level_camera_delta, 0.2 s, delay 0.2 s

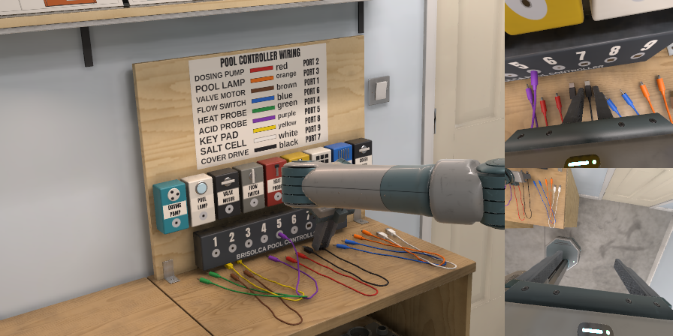R 766 224 1730, 0 100 0, 85 0 53, 128. L 157 766 1769, -23 91 36, 85 0 53, 24. Base. Camera 783, -2 29 96, 100 5 0

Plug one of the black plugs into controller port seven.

R500500500 L501499499500500500476 B500500500
